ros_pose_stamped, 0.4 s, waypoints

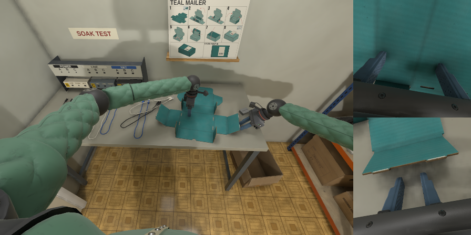R 777 -259 19, 0 58 -82, 100 0 0, 30. L 861 56 15, 0 0 -100, -100 1 0, 90. Base. Head 10 48. Camera 141 11 737, 65 12 -75, 18 -98 0
right_pose: {position: {x: 0.7769, y: -0.2588, z: 0.0188}, orientation: {x: -0.674, y: -0.674, z: -0.215, w: 0.212}}
right_gripper: {position: 0.0301}
left_pose: {position: {x: 0.8610, y: 0.0558, z: 0.0149}, orientation: {x: -0.703, y: 0.711, z: 0.000, w: 0.000}}
left_gripper: {position: 0.0900}
base: {forward: 0.0000, left: 0.0000, turn_left: 0.000}
head: {pan: 0.183, tilt: 0.833}

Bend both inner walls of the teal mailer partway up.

right_pose: {position: {x: 0.7781, y: -0.2554, z: 0.0172}, orientation: {x: -0.675, y: -0.673, z: -0.214, w: 0.212}}
left_pose: {position: {x: 0.8605, y: 0.0561, z: 0.0075}, orientation: {x: -0.704, y: 0.710, z: -0.001, w: 0.001}}
